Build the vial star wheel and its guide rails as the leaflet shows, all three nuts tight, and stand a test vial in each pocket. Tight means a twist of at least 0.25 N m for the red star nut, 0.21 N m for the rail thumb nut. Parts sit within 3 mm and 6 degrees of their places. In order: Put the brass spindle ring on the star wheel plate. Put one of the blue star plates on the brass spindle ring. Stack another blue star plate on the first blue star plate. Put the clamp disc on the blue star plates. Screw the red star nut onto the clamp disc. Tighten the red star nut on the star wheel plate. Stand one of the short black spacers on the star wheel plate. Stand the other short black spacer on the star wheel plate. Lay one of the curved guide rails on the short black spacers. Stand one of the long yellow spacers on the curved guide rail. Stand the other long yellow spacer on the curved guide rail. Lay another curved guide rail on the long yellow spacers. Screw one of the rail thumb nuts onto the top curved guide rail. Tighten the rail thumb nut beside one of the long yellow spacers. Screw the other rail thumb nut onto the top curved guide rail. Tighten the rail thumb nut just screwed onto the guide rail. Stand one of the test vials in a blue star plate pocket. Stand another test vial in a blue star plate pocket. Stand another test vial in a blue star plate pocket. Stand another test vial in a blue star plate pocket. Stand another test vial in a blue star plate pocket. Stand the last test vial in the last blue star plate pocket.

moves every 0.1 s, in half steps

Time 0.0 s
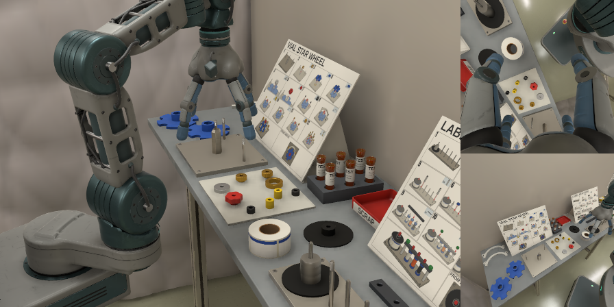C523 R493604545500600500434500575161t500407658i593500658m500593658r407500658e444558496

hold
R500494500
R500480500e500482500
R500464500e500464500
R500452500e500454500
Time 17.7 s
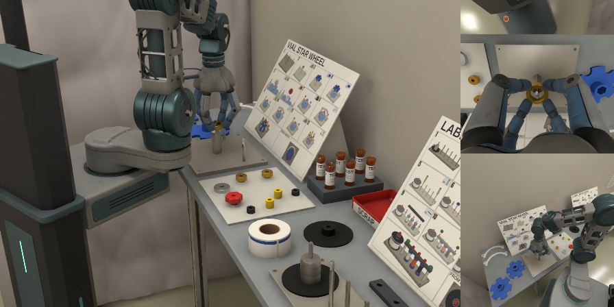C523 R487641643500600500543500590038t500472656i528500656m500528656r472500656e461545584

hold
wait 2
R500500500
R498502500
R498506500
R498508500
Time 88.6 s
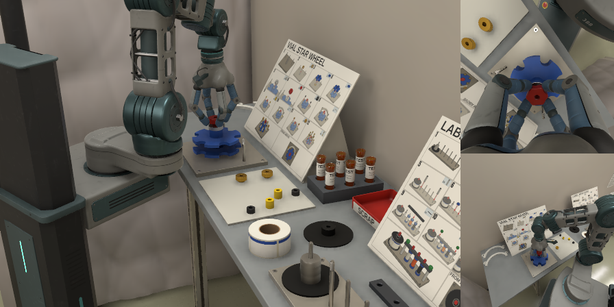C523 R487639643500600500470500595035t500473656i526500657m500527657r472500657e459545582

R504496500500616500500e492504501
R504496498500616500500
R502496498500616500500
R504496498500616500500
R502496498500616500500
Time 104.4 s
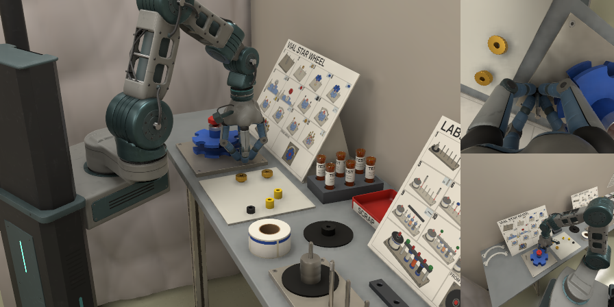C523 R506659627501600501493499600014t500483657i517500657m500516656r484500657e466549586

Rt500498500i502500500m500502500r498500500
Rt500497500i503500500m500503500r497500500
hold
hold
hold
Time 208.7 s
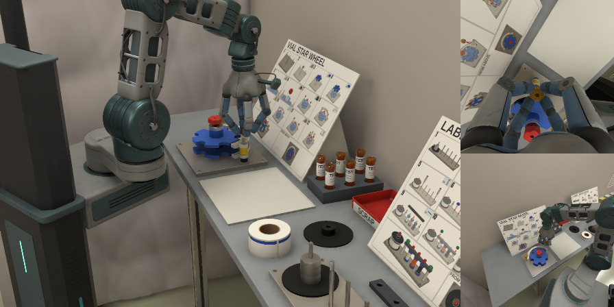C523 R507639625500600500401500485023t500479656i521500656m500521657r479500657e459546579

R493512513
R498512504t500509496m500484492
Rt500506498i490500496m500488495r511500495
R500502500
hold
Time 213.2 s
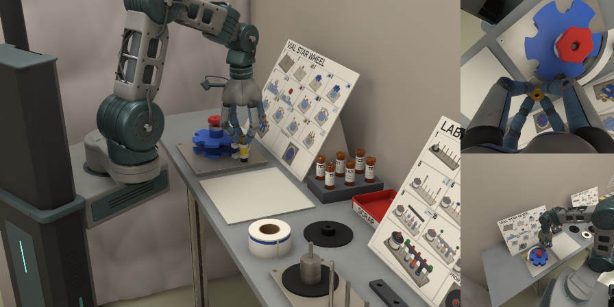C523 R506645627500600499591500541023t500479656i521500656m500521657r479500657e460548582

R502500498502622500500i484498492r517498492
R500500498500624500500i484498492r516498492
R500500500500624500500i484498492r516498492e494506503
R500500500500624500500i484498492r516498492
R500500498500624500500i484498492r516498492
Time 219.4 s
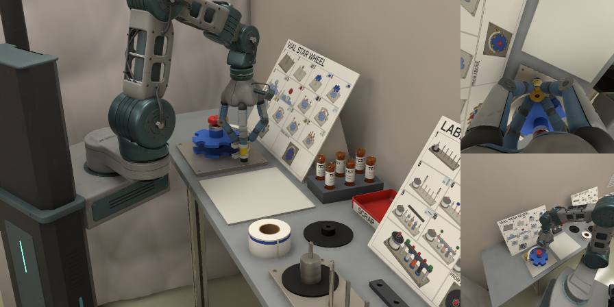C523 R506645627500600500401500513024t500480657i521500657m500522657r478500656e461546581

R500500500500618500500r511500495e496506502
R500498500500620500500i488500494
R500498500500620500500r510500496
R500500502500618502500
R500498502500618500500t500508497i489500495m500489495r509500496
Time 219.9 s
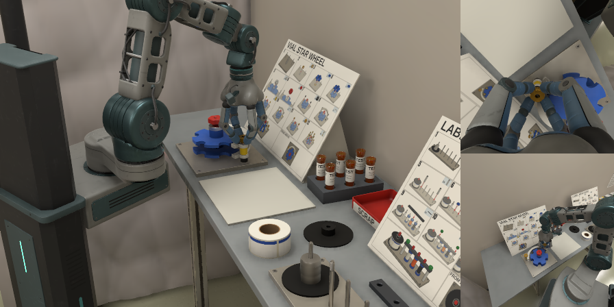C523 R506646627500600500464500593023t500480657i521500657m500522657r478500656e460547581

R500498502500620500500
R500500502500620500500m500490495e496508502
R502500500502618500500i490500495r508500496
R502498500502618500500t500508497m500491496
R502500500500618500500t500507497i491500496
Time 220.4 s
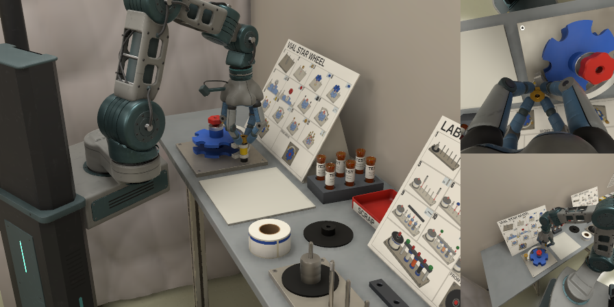C523 R505646627500600500565500576024t500480658i521500657m500522657r478500656e460548581

R502500500500620500500r507500497
R502498500500620500500m500491496
R502498500502620500500e494508501
R502500500502618500500
R502498498500618498500
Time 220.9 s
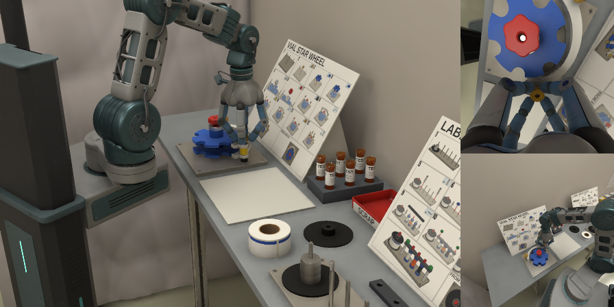C523 R505646627500600500598500480024t500480658i521500657m500522657r478500656e459549582

R502500498500620500500
R502500498500620500500
R500498498500620500500
R500500498500620500500e492506501
R500500498500618500500
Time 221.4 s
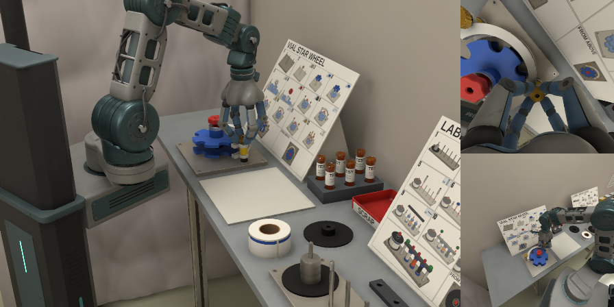C523 R506646627500600500539500408024t500480658i521500657m500522657r478500656e459549582

R500498498500618498500
R500500498500618500500
R500500498500586500500
R500498498500538500500
hold
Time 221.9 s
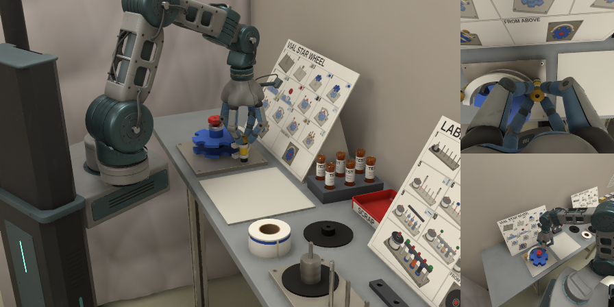C523 R506646627500600500451500413024t500480658i521500657m500522657r478500656e458550582

Rt500507497i492500496m500492496r507500497
hold
Rt500505498i494500498m500495498r505500498
Rt500501500i499500500m500499500r501500500
R498500498500496500500t500498500i502500500m500502500r498500500
R498500500500486500500t500496500i504500500m500504500r496500500
R500500500498464500500t500492500i506500500m500507500r493500500
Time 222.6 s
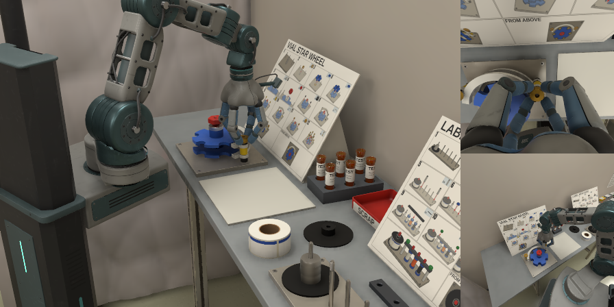C523 R506646627500600500453501412027t500478658i522500657m500523657r476500657e458550582

R500500500498428500500t500492499i506500500m500505500e500504502
R500500500500396500500t500496499r497500500
R498500500500382500500t500499500
R500500502500380500500
R502500500500380500500
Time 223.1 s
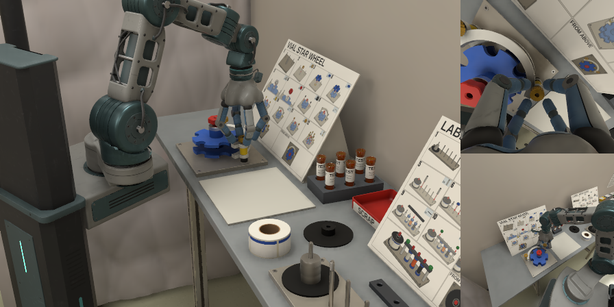C523 R506646627500600500529500404039t500470657i529500657m500529657r471500657e459549582

R500498500500380500500m500500501r500500501
R500498500500380500500e500500502
R500500500498380500500
R500500500500380500500
R500500502500380500500
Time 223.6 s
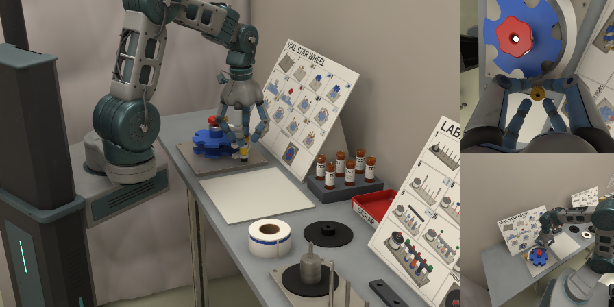C523 R506645627500600500600500491040t500471658i529500657m500529658r471500658e459548581

R500502500500382500500
R500500500498382500500
R500500500498380500500e500502502
R500500500500380500500
R498500498500380500500
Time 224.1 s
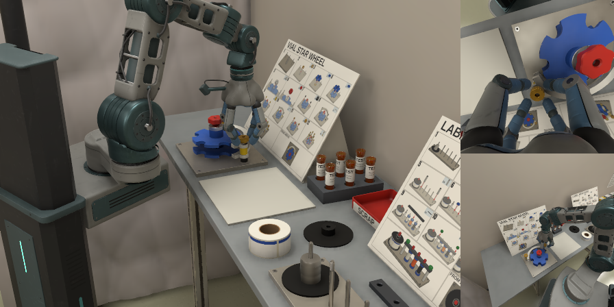C523 R506646627500600500555500584039t500471658i529500657m500529658r471500658e460548581

R500500500500380500500
R502500502498380500500
R500498500500380500500
R500500500500382500500
R500500500500382500500e498502500
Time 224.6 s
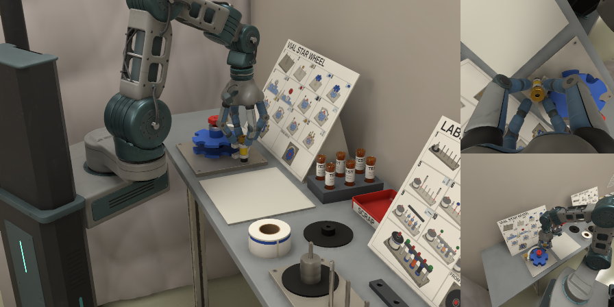C523 R506646627500600500452499588039t500471658i529500657m500529658r471500658e461547581

R500500502500380498500
R498500500500380498500
R500500500500380500500
R502500500500380500500
R500500500500380500500
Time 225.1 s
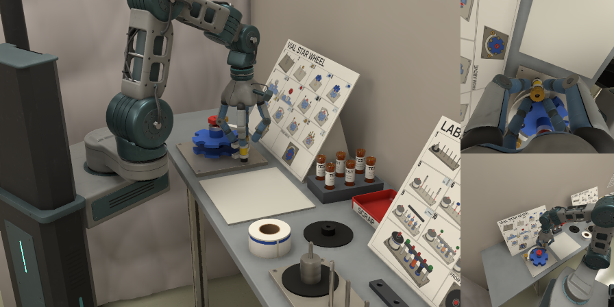C523 R506646627500600500400500499039t500471658i529500657m500529658r471500658e461546581

R500500500500394500500
R500500500500438500500
hold
R498500500500498498500
hold
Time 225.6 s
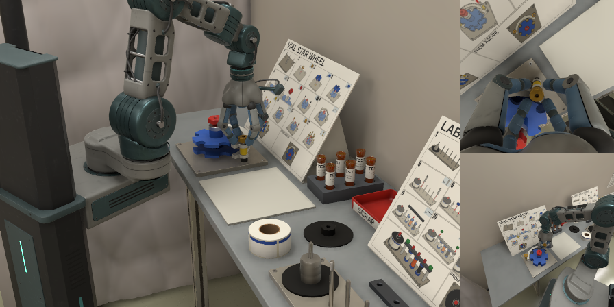C523 R506646627500600500412500452039t500471658i529500657m500529658r471500658e461546581

hold
Rt500503500i498500500m500497500r503500500
Rt500506500i495500500m500494500r506500500
R500500500500502500500
R500500500500506500500t500506500i495500500m500494500r506500500
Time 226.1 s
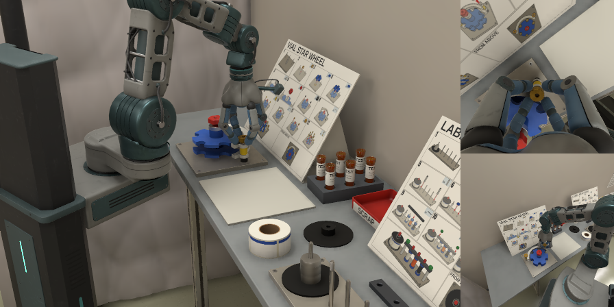C523 R506646627500600500412500452029t500476658i525500657m500524658r476500658e461546581

R500500500500518500500i495500500
R500500500500536500500t500504499i496500499m500495498r505500498
R500500500500570500500t500506497i492500497m500491496r509500496e496506500
R500500500500600500500t500507496i492500496m500489495r510500495
R500498500500616500500t500506497m500490495r509500496
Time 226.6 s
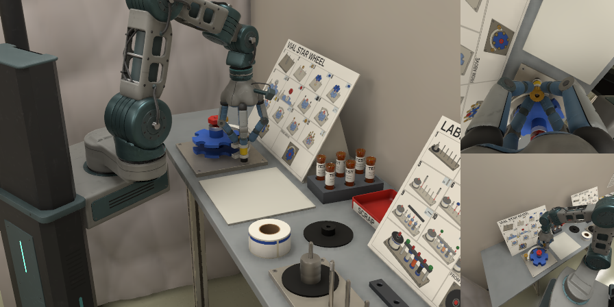C523 R506646627500600500400500508024t500478657i522500657m500521658r478500657e461547581

R502500500500620500500m500491496
R500498500500620500500t500507497i491500496m500489495r511500495
R500498500500620500500t500508496i490500495m500487494r512500494
R500498500500618500500i489500495e496506500
R500498500500618500500
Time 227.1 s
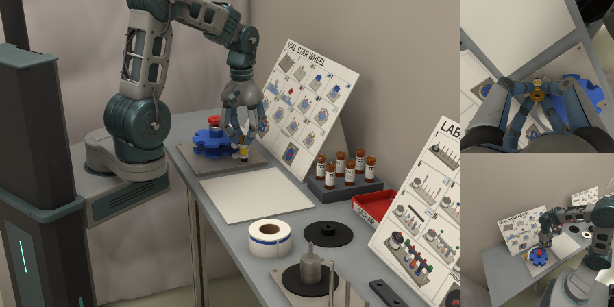C523 R506646627500600500460500592024t500479657i521500657m500521657r479500657e461547582

R500498500500620500500m500487493r512500494
R502498500500620500500
R500498498500620500500
R500498498502620500500m500487494
R500498500500618500500e492506499
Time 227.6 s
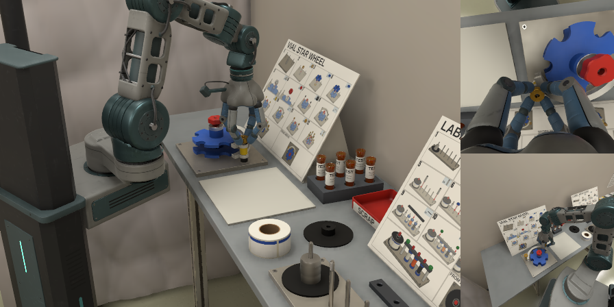C523 R506646627500600500562500579024t500479657i521500657m500521657r479500657e461547581

R500498500500618500500
R500498500500620500500
R500498500500620500500
R500498500500618500500
R500498500500618500500
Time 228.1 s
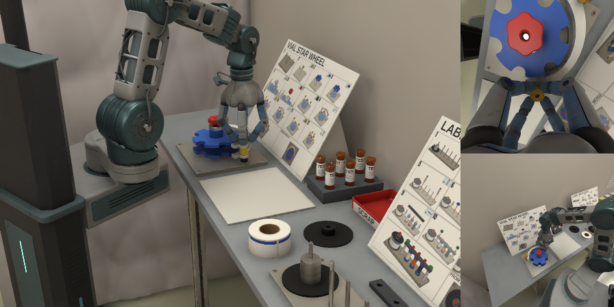C523 R506646627500600500599500484024t500479657i521500657m500521657r479500657e460548582

R500498500500620500500e492506499
R500498500500620498500
R500498498500620498500
R500498500500618500500
R500498500502618500500
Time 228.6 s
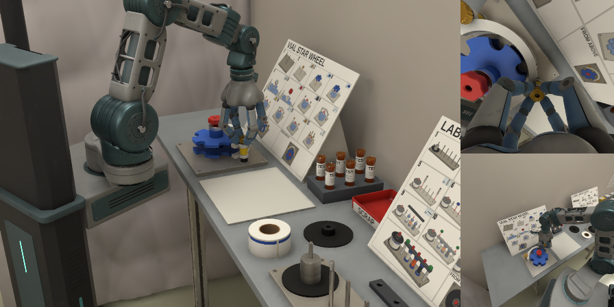C523 R506646627500600500533500405024t500479657i521500657m500521657r479500657e459549582

R500498500502620500500e492506499
R500498500500620500500
R500498500500612500500
R500498500500570500500
R500498500500528500500
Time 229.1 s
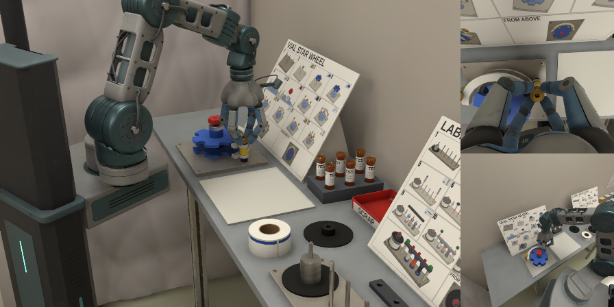C523 R506646627500600500450500413024t500479657i521500657m500521657r479500657e458550582

hold
Rt500505498i493500496m500491496r508500496
hold
hold
Ri493500497r508500497
R500496500
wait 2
Rt500504498i494500497m500493497r506500497
R500496500500496500500t500501499i498500499m500498499r502500499
R500496500500486500500t500499500i501500500m500501500r499500500
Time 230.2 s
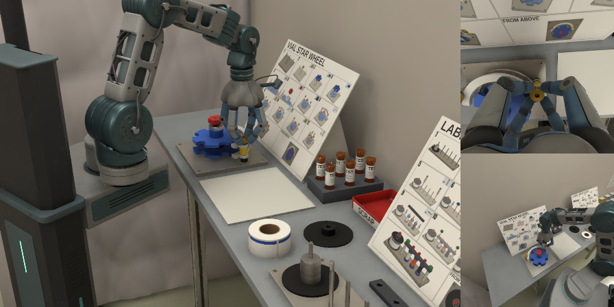C523 R506646627500600500452500412026t500478657i522500656m500522657r478500657e458550582

R500498500500470500500t500497500i503500500m500503500r497500500
R500498500500436500500t500495500i505500500m500505500r495500500
R500500500500402500500t500494500i506500500m500506500r494500500
R500500500500384500500i504500501e500500500
R500500500500380500500
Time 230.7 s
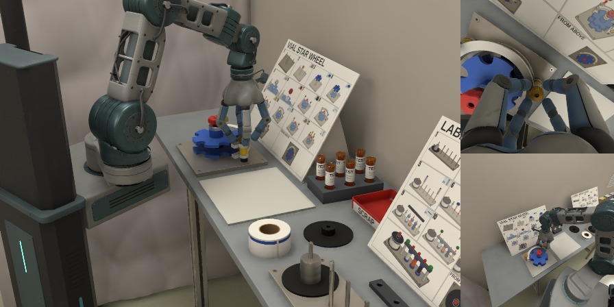C523 R506646627500600500513500401038t500472657i528500657m500528657r472500657e459550582

R498500500500380500500i501500501r499500500
R500500500500380500500
R500500500500380500500
R500500500500380500500
R500500500500380500500e500500500
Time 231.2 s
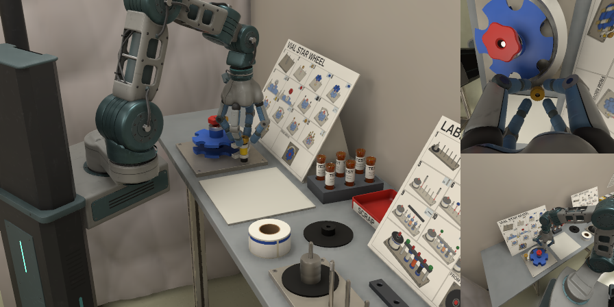C523 R506646627500600500597500476039t500471657i529500658m500529657r471500657e460548581

R502500500500380500500
R500500500500380500500
R500500500500380500500
R500500500500380500500
R498500500498380500500
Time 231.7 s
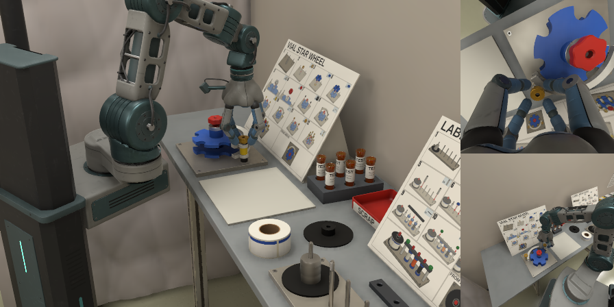C523 R506646627500600501567500574039t500471657i529500658m500529657r471500657e460548581

R500500500498380500500
R500500500500382500500e498502500
R500500500500382500500
R498500500500380500500
R500500502500380500500
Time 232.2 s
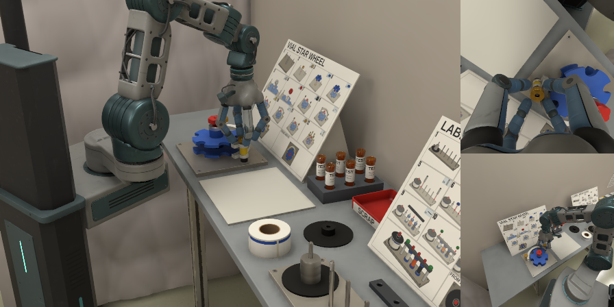C523 R506646627499600500466500594039t500471657i529500658m500529657r471500657e461547581

R500500500500380500500
R500498500500380498500
R500498500500380498500
R500500500500380500500
R500500500500380500500e498504500
